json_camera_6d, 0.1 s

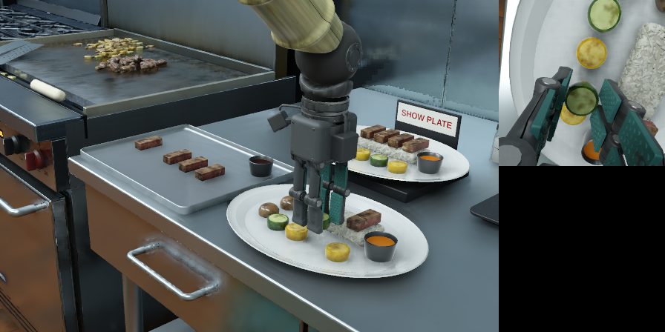R 100 66 915, -1 93 37, 76 -23 61, 32. Camera 458, 2 -93 -37
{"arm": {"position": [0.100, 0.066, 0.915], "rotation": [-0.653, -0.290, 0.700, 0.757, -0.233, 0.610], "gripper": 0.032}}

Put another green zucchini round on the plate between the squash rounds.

{"arm": {"position": [0.099, 0.083, 0.923], "rotation": [-0.653, -0.290, 0.700, 0.758, -0.234, 0.610], "gripper": 0.031}}
